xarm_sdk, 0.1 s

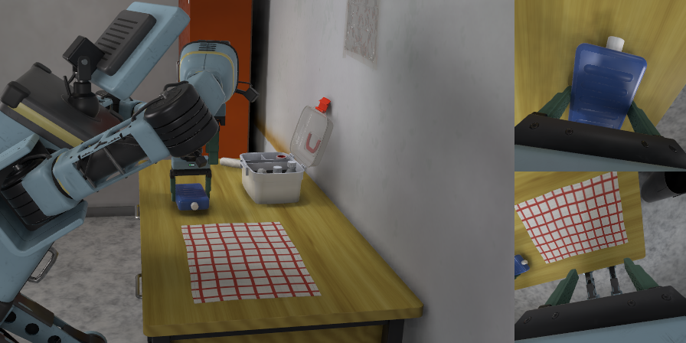R 428 -94 295, 0 0 -100, -3 -100 0, 83. L 416 382 30, 0 0 -100, -100 -6 0, 92. Base. Camera 286 -1403 653, 18 94 -29, 98 -17 3
right.set_servo_cartesian([427.7, -93.7, 295.3, 180.0, 0.0, -1.9])
right.set_gripper_position(642)
left.set_servo_cartesian([416.3, 382.0, 30.2, 179.8, 0.3, -86.3])
left.set_gripper_position(709)
base.move(0.0, 0.0, 0.0)

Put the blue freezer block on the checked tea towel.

right.set_servo_cartesian([443.9, -103.5, 278.1, 180.4, 0.2, -8.3])
right.set_gripper_position(389)
left.set_servo_cartesian([421.9, 363.2, 60.4, 179.8, 0.2, -81.8])
left.set_gripper_position(632)
